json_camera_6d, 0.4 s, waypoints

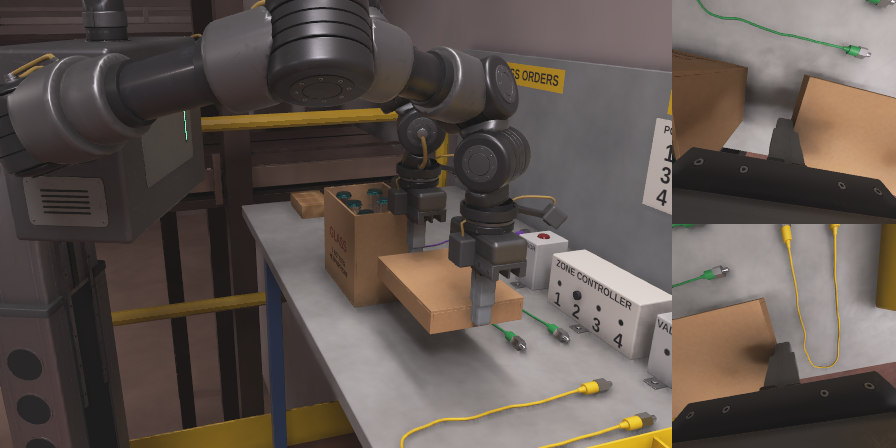R 190 118 798, 1 95 32, 30 31 -90, 0. L 129 51 992, 0 94 34, 30 32 -90, 0. Base. Camera 504, 0 -94 -33
{"right": {"position": [0.190, 0.118, 0.798], "rotation": [0.954, -0.107, 0.278, 0.298, 0.306, -0.904], "gripper": 0.000}, "left": {"position": [0.129, 0.051, 0.992], "rotation": [0.955, -0.104, 0.277, 0.296, 0.320, -0.900], "gripper": 0.000}, "base": [0.000, 0.000, 0.000]}

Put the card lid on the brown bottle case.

{"right": {"position": [0.174, 0.032, 0.809], "rotation": [0.952, -0.104, 0.288, 0.306, 0.311, -0.900], "gripper": 0.000}, "left": {"position": [0.112, -0.035, 0.997], "rotation": [0.952, -0.103, 0.287, 0.305, 0.313, -0.900], "gripper": 0.000}, "base": [0.000, 0.000, 0.000]}
